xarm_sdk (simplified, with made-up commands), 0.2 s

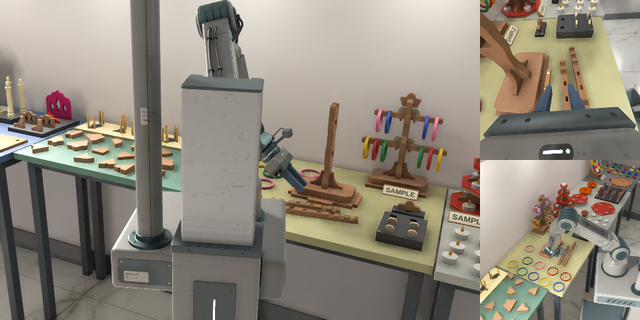R 428 -183 68, -17 -73 -66, -97 23 0, 31. Base. Camera -1018 -86 692, 93 6 -36, 8 -100 4
arm.set_servo_cartesian([428.1, -182.6, 67.8, -179.7, -48.8, -103.2])
arm.set_gripper_position(242)
base.move(0.0, 0.0, 0.0)

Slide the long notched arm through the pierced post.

arm.set_servo_cartesian([386.0, -177.5, 57.9, -180.1, -49.4, -101.5])
